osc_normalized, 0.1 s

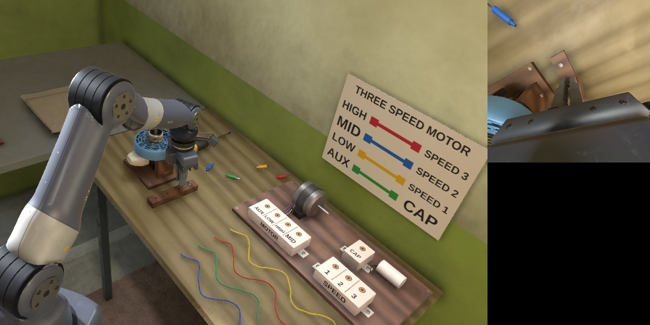R 563 -161 54, 2 -1 -100, -77 -64 -1, 7. Base. Camera -387 -394 869, 80 5 -60, 17 -98 14

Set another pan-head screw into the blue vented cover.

[0.029, 0.015, 0.101, 0.000, 0.000, 0.078, 0.99, 0.000, 0.000, 0.000]
